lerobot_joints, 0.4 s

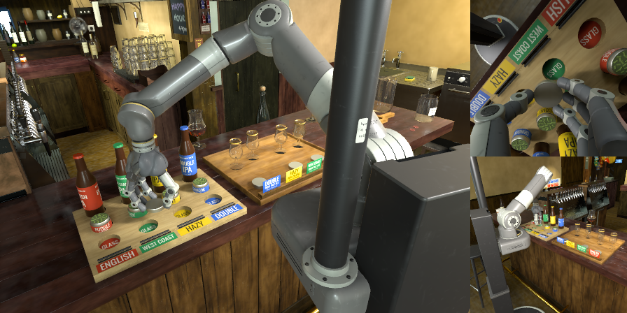R joints -10 50 56 99 -68 68 7, 428 430 92, 1 0 -100, 52 85 1, 54, tips 0 -40 176, 30 24 178, 0 37 178, -30 20 178. Torso joints 988. Base. Camera -376 403 622, 85 -25 -46, -29 -95 -4
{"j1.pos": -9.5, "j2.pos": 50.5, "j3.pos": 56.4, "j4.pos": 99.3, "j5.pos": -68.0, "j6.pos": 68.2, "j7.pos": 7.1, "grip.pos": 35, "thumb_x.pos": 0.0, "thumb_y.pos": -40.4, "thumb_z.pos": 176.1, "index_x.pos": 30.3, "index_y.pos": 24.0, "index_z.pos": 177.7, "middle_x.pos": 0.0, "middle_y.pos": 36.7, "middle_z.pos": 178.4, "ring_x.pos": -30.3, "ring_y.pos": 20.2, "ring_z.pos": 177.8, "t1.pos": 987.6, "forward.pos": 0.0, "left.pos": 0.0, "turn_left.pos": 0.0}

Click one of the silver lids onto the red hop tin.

{"j1.pos": -21.7, "j2.pos": 58.2, "j3.pos": 54.5, "j4.pos": 81.0, "j5.pos": -70.9, "j6.pos": 77.1, "j7.pos": -14.3, "grip.pos": 26, "thumb_x.pos": 0.0, "thumb_y.pos": -37.1, "thumb_z.pos": 175.7, "index_x.pos": 30.3, "index_y.pos": 22.5, "index_z.pos": 177.2, "middle_x.pos": 0.0, "middle_y.pos": 34.4, "middle_z.pos": 178.1, "ring_x.pos": -30.3, "ring_y.pos": 18.8, "ring_z.pos": 177.4, "t1.pos": 986.7, "forward.pos": 0.0, "left.pos": 0.0, "turn_left.pos": 0.0}
